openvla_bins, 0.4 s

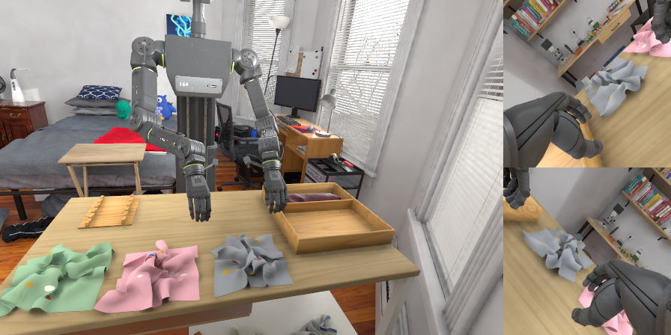R -146 140 754, -4 96 27, 42 27 -87, 38, tips 12 14 104, 18 65 105, 3 65 106, -11 65 102, -24 66 92. L 60 127 820, -6 95 31, -24 -32 92, 38, tips 13 -14 105, 18 -64 105, 3 -65 105, -11 -65 102, -23 -67 92. Base. Camera 499, 8 -93 -37

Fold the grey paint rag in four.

134 131 125 129 127 128 121 128 128 128 128 128 128 128 128 128 128 128 128 128 128 128 122 132 121 129 126 128 121 128 128 128 128 128 128 128 128 128 128 128 128 128 128 128 128 128 128
